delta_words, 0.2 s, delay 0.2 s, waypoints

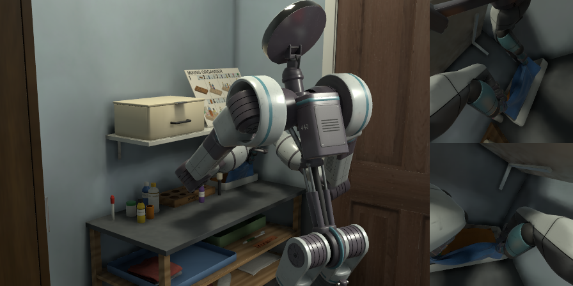R 189 579 2554, -24 95 21, -28 -27 92, 3, tips 20 47 153, 30 65 156, 6 76 153. L 92 583 2440, -35 89 29, 16 36 -92, 0, tips 21 -43 153, 30 -62 155, 6 -59 153. Base. Camera 718, 0 19 98, 100 0 0

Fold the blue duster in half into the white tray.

R right 11 down 4 near 19 tipnear 2 tipright 3 close 3t502511497i499490497m500500500 L right 12 down 3 near 19 tipnear 2 tipright 2 open 1t501491498i500507498m500501500 B500500500
